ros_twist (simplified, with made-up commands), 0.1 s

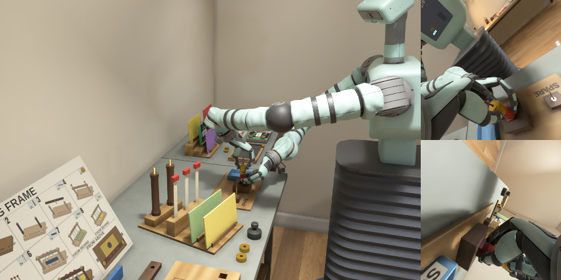R 489 130 50, 87 18 -46, -19 98 1, 19, tips 10 20 106, 16 51 105, 3 52 107. L 496 127 102, 0 0 -100, 94 34 0, 18, tips 12 -23 105, 17 -54 105, 4 -52 105. Base. Camera 202 1492 695, 28 -90 -33, -96 -30 0

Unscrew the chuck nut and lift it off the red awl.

right_twist: {linear: {x: 0.000, y: 0.000, z: 0.000}, angular: {x: 0.00, y: 0.00, z: 0.00}}
right_gripper: {position: 0.004}
right_thumb: {thumb_x: 0.000, thumb_y: 0.000, thumb_z: 0.000}
right_index: {index_x: 0.000, index_y: 0.000, index_z: 0.000}
right_middle: {middle_x: 0.000, middle_y: 0.000, middle_z: 0.000}
left_twist: {linear: {x: -0.002, y: -0.004, z: -0.001}, angular: {x: 0.02, y: 0.01, z: 1.78}}
left_gripper: {position: 0.002}
left_thumb: {thumb_x: 0.005, thumb_y: -0.020, thumb_z: -0.009}
left_index: {index_x: 0.006, index_y: 0.024, index_z: -0.010}
left_middle: {middle_x: 0.000, middle_y: 0.000, middle_z: 0.000}
cmd_vel: {linear: {x: 0.000, y: 0.000}, angular: {z: 0.00}}
